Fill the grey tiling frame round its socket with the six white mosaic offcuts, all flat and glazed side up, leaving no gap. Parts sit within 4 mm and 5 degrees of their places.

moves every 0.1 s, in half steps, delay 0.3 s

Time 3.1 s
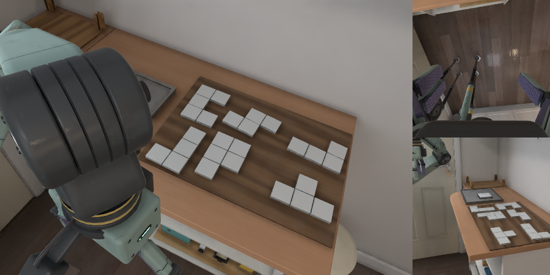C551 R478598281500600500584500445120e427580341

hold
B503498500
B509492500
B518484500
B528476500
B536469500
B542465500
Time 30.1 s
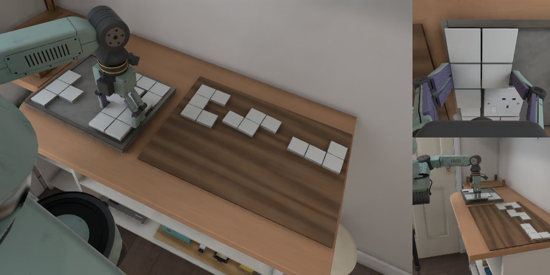C551 R454651388500600500411500545098e385596330

hold
R501500498
R501504498
R501506498
R500508500
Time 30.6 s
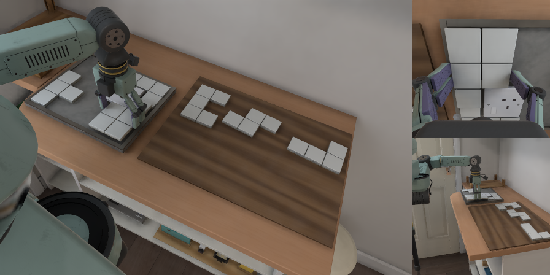C551 R454651388500600500411500545098e385596330

R500508500
R500508500
R500508500
R500508500
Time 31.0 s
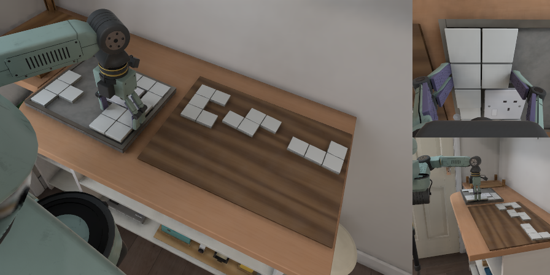C551 R454653388500600500411500545098e385596330

hold
hold
hold
R500500500500500500510
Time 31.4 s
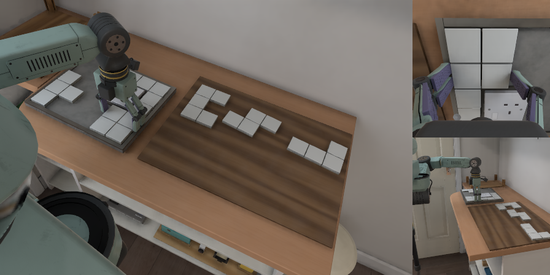C551 R454655388500600500411500545098e385597330

R500500500500500500507
hold
hold
R500496500
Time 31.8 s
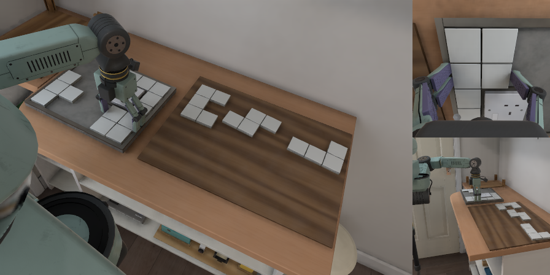C551 R454655388500600500411500545099e385597330

R500486500
R512476498500504500460
R530472495500510500460
R562472490500522500460
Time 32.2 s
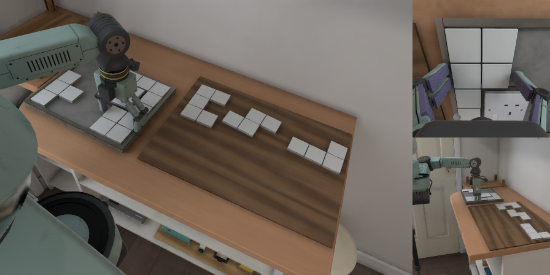C551 R454655388500600500411500545106e385597330

R596472486500534500500
R621476481500542500500
R628488480500544500500
R633496479500546500500
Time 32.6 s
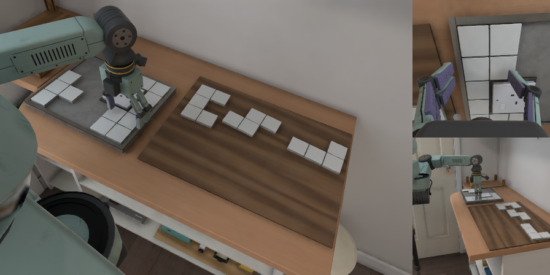C551 R458650387500600500413500549092e388595333

R632500481501546498500
R635500480499546497500
R631500479499546497500
R631500479501546498500
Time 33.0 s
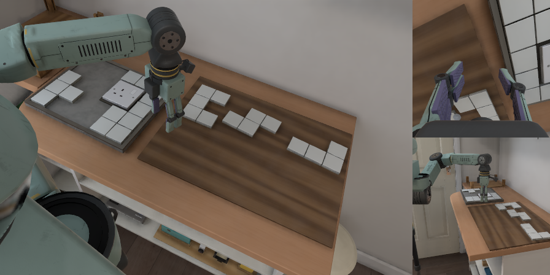C551 R483646383499600500432499573063e404592348

R635500480501546498500
R632500481501544498500
R635500480501546498500
R630500481501546498500
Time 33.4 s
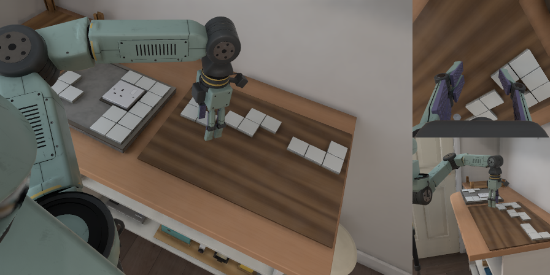C551 R515646378500600500464500593063e426592362

R632500481501546498500
R635502480501548498500
R635506480501548498500
R630508482501544498500
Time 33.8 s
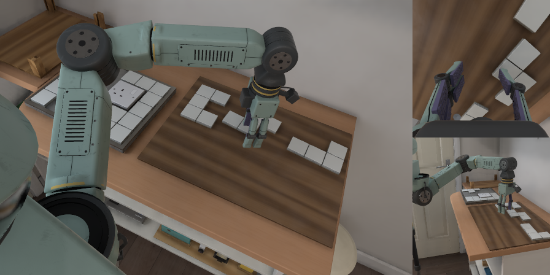C551 R539646375500600500492500600063e453593369

R625514483501544498500
R607516484501538498500
R579518490503528499500
R545512496503516497500
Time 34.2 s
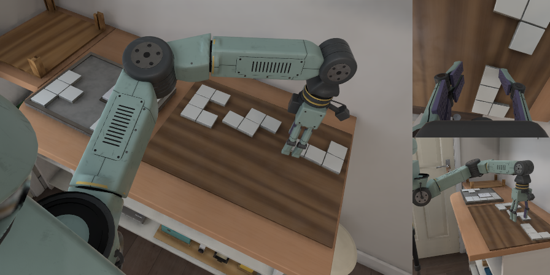C551 R570647369499600499530501595063e481597367

R516510502
R502508505
hold
hold
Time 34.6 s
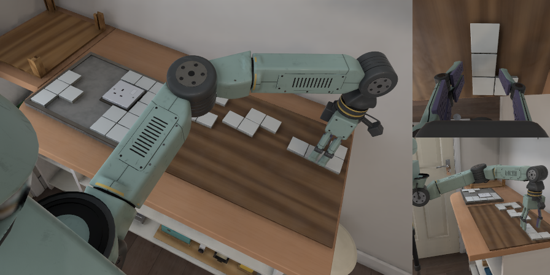C551 R588650366499600499550501587063e499601361

hold
hold
R500500500
R500504500
